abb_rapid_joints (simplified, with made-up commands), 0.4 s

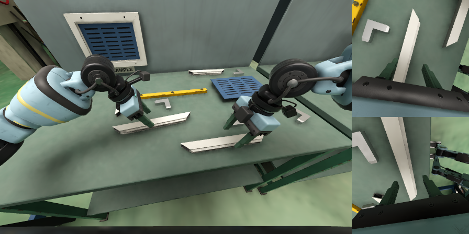R joints -20 133 49 120 -60 59 133, 435 -190 75, -5 25 -97, -98 -20 0, 64. L joints 104 39 -62 109 -95 85 -6, 516 103 76, 13 -40 -91, -95 -31 0, 64. Torso joints 351. Base. Head 0 47. Camera 213 0 402, 68 0 -73, 0 -100 0
T_ROB_R: MoveAbsJ [-19.5,132.7,49.4,119.8,-60.0,59.1,133.3], v10, fine, tool0;
T_ROB_R: g_MoveTo 63.6;
T_ROB_L: MoveAbsJ [103.9,38.6,-62.4,109.2,-95.4,85.0,-5.6], v10, fine, tool0;
T_ROB_L: g_MoveTo 64.0;
Set_torso [351.5];
Set_base [0.0,0.0,0.0];
Set_head [-0.1,47.0];

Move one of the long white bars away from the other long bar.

Set_base [6.9,15.5,-1.1];
